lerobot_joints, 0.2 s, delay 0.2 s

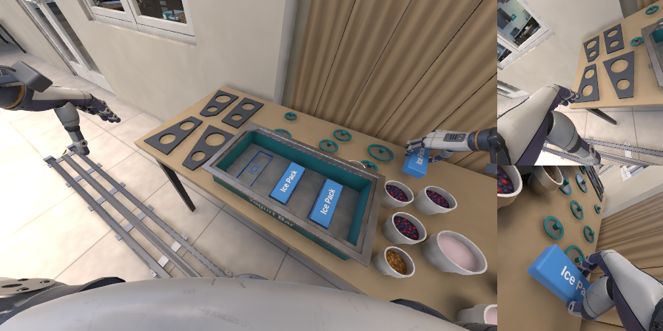R joints 90 74 -103 57 135 -54 -95, 579 -605 75, 28 -20 -94, 57 82 0, 50, tips 15 13 124, 24 79 125, 6 78 125, -10 40 59, -21 40 53. L joints 16 80 19 128 81 -94 34, 416 383 271, 0 0 -100, -100 0 0, 96, tips 15 12 123, 21 -106 124, 4 -106 125, -13 -107 122, -28 -104 102. Torso joints 610. Base. Camera 126 4 535, 62 4 -78, 6 -100 0
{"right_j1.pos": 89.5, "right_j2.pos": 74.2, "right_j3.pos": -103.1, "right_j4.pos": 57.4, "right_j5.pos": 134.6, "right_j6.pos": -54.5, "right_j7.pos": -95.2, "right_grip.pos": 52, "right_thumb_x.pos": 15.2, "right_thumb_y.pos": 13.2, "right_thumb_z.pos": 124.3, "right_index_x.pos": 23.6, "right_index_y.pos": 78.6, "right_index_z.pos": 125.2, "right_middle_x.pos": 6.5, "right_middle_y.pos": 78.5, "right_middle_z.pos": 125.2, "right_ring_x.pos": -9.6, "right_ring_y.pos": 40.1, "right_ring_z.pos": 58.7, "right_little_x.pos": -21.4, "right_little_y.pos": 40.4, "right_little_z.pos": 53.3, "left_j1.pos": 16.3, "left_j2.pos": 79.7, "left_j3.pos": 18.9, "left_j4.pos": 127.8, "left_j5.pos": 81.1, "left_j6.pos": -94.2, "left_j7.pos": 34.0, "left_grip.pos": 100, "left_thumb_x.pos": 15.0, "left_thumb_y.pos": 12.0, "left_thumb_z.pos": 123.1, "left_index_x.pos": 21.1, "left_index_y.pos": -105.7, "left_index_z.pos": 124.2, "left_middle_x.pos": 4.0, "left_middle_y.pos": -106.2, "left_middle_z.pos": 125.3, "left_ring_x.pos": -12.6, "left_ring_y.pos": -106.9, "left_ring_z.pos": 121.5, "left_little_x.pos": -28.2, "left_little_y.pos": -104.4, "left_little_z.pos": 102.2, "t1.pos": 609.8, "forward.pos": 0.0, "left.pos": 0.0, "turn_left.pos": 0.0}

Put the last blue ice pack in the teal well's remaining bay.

{"right_j1.pos": 102.3, "right_j2.pos": 79.6, "right_j3.pos": -105.8, "right_j4.pos": 78.7, "right_j5.pos": 119.3, "right_j6.pos": -53.1, "right_j7.pos": -73.5, "right_grip.pos": 37, "right_thumb_x.pos": 16.3, "right_thumb_y.pos": 34.2, "right_thumb_z.pos": 121.3, "right_index_x.pos": 22.8, "right_index_y.pos": 68.1, "right_index_z.pos": 124.2, "right_middle_x.pos": 6.3, "right_middle_y.pos": 68.4, "right_middle_z.pos": 123.1, "right_ring_x.pos": -10.1, "right_ring_y.pos": 41.4, "right_ring_z.pos": 56.5, "right_little_x.pos": -21.4, "right_little_y.pos": 41.5, "right_little_z.pos": 51.0, "left_j1.pos": 16.2, "left_j2.pos": 79.4, "left_j3.pos": 19.2, "left_j4.pos": 127.8, "left_j5.pos": 81.0, "left_j6.pos": -94.5, "left_j7.pos": 33.9, "left_grip.pos": 100, "left_thumb_x.pos": 15.0, "left_thumb_y.pos": 12.0, "left_thumb_z.pos": 123.1, "left_index_x.pos": 21.1, "left_index_y.pos": -105.7, "left_index_z.pos": 124.2, "left_middle_x.pos": 4.0, "left_middle_y.pos": -106.2, "left_middle_z.pos": 125.3, "left_ring_x.pos": -12.6, "left_ring_y.pos": -106.9, "left_ring_z.pos": 121.5, "left_little_x.pos": -28.2, "left_little_y.pos": -104.4, "left_little_z.pos": 102.2, "t1.pos": 609.7, "forward.pos": 0.0, "left.pos": 0.0, "turn_left.pos": 0.0}
